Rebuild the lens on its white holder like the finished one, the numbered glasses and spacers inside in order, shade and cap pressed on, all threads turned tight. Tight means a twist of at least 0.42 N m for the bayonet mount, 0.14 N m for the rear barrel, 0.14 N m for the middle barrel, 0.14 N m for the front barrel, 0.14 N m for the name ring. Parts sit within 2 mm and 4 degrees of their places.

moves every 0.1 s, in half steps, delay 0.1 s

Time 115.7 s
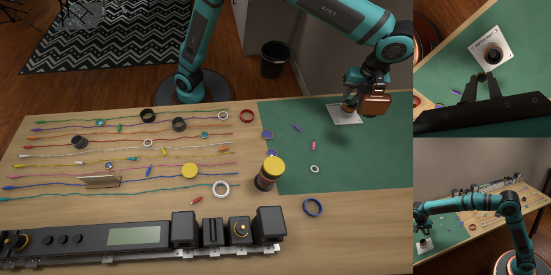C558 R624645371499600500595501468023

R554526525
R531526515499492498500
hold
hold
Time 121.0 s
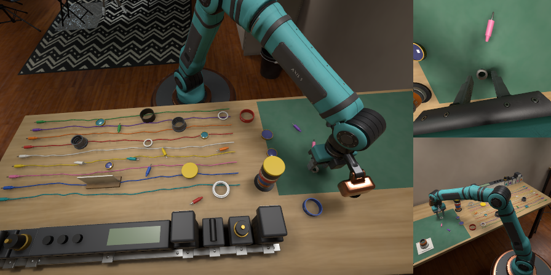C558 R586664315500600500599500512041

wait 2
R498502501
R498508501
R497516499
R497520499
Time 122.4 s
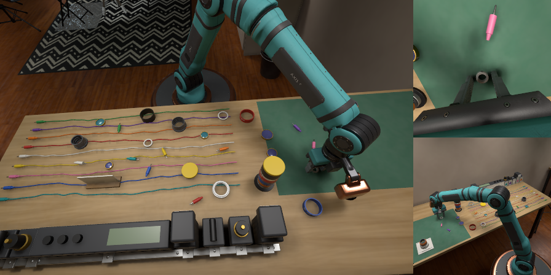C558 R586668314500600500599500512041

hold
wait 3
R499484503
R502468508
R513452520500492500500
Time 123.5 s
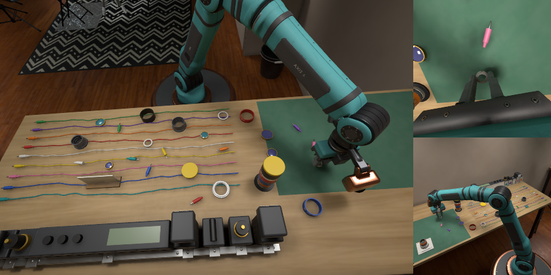C558 R589661319500600500598500519026

R585460616499450498500
R587462619499450498500
R588464621502448499500
R588464621502448499500
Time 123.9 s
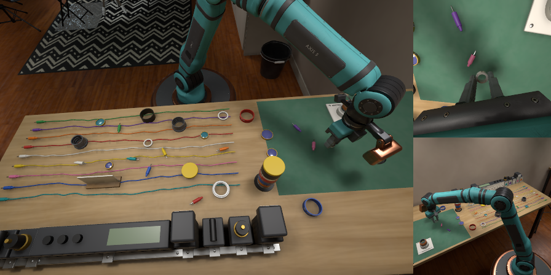C558 R602655335500600500590500543026

R589464623502448499500
R589464623502448499500
R588464621500448500500
R584468614500452500500
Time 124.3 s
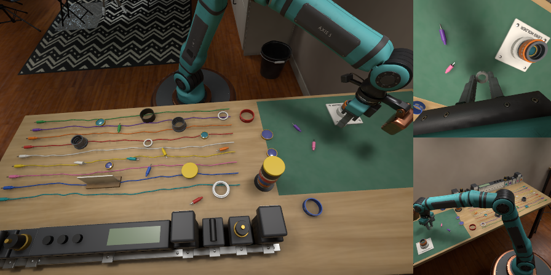C558 R616650353500600500575500566026

R577474604502456499500
R563488587502464499500
R549504569502474499500
R532516546501484497500
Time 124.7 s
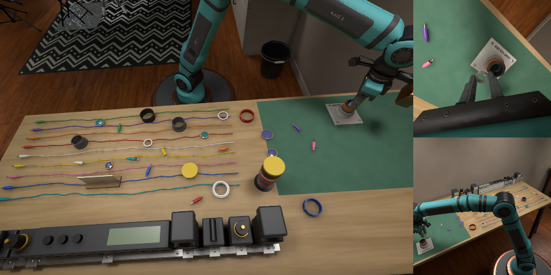C558 R629646369499600500557500582026

R518520529
R507514512
hold
R499500503500500500500
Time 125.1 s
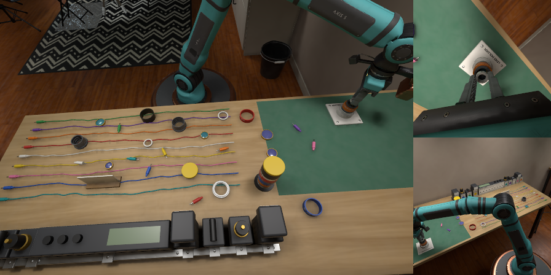C558 R633649374500600500551500586026

hold
hold
R498502501
R498508501
R498512501
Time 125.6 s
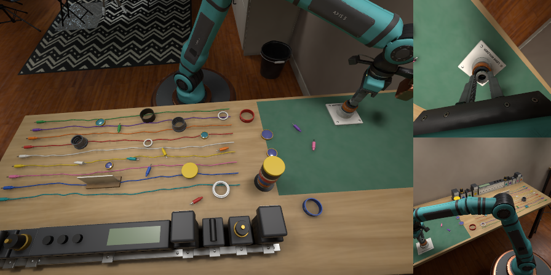C558 R633650374500600500551500586026

R499510503
R499506503
hold
hold
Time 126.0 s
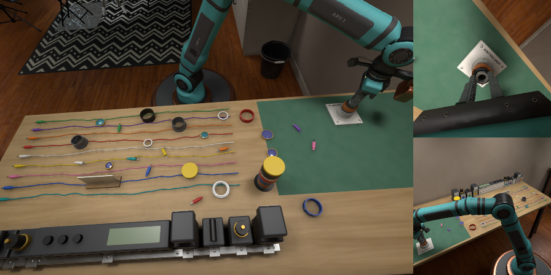C558 R633652374500600500551500586026

hold
hold
R498496501500500500510
R498496501500500500509
hold
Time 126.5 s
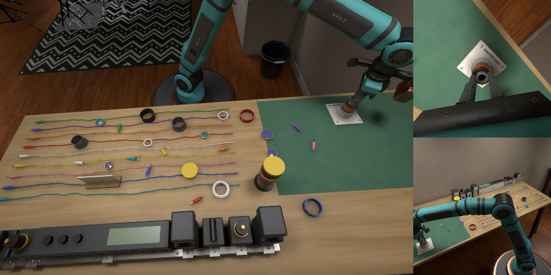C558 R633652374500600500551500586032

hold
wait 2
R494484501498500501509
R487472500
R466464496500498500500
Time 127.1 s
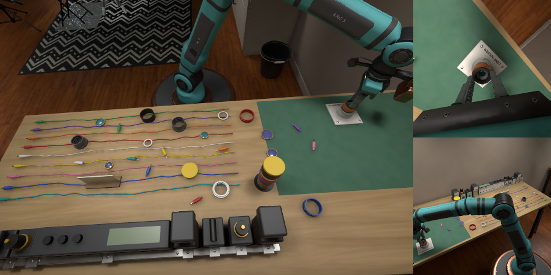C558 R633651374500600500551500586044

R441464488
R407476480500496500500
R379486474500494500500
R360496471499492498500
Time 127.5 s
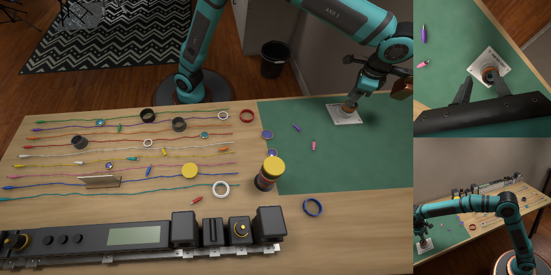C558 R624647372500600500550500586044

R349502468500492500500
R346504467500492500500
R345506465498492501500
R343504466498492501500
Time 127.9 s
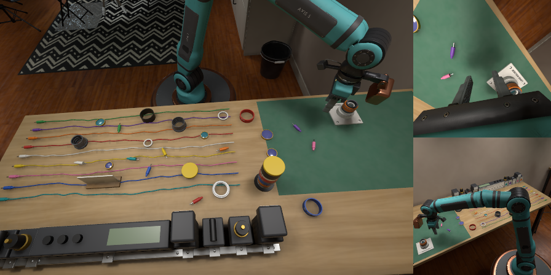C558 R602647367500600500547499588044

R343504466498490501500
R344504468500490500500
R344506468500490500500
R344506468500492500500
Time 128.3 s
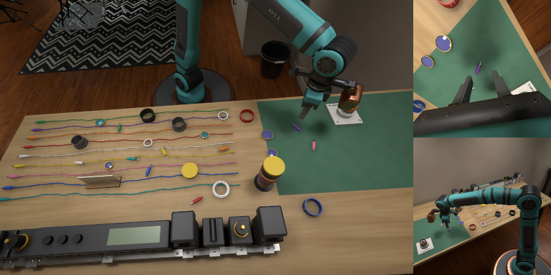C558 R578648362501600500542500591044

R345506465498492501500
R345506465499492503500
R345506465499492503500
R343506466499492503500
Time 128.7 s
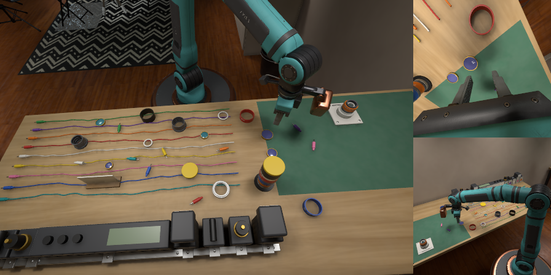C558 R555650357501600500538500592044

R344504468500492500500
R343504466500492500500
R344506468500492500500
R345506465498492501500
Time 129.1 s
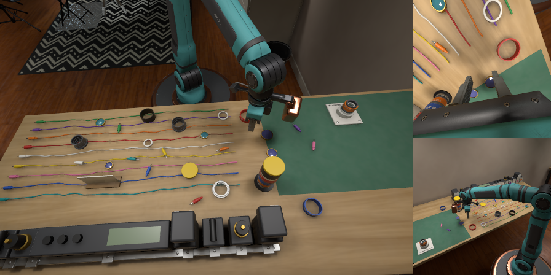C558 R531651352501600500534499594044

R343506466499492503500
R345504465499492503500
R342506464499492503500
R344506464498490501500
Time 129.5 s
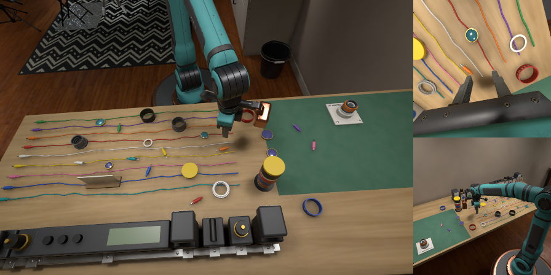C558 R508652347501600500530499595044

R344506464498490501500
R345506465498492501500
R343506466499492503500
R343506466499492503500
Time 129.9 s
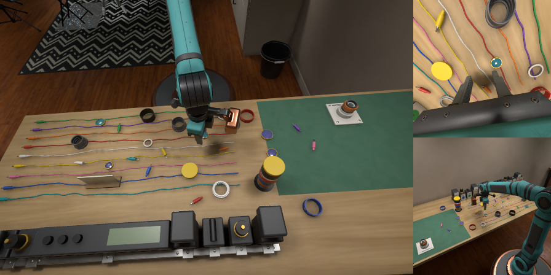C558 R485654342501600500526500597044

R342506464501492502500
R344506464501492502500
R344506464501492502500
R345506465499492503500
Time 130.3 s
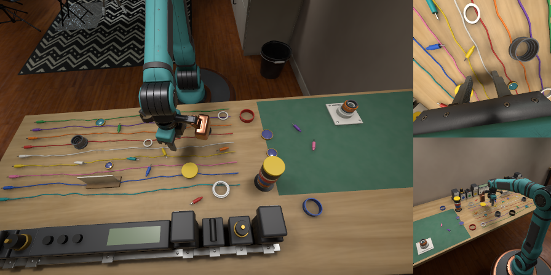C558 R458655337501600500521499598044

R345506465499492503500
R344506464498492501500
R344506464498490501500
R344506464
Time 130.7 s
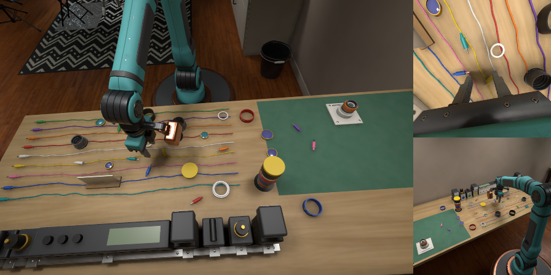C558 R438656332501600500517500599044

R344506464499492503500
R350508465501492502500
R358510468501492502500
R381518473501492502500
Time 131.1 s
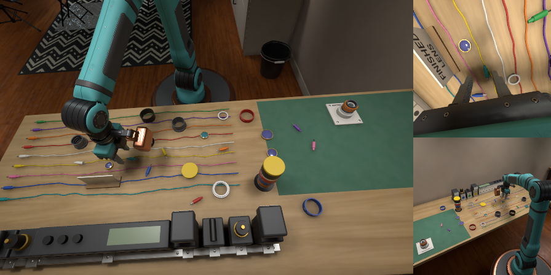C558 R412658327501600500512500599044

R407526480
R440530485
R466530491
R485520497
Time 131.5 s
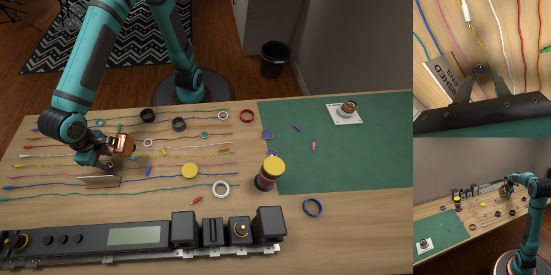C558 R400662324501600501510499600044

hold
hold
hold
hold
hold
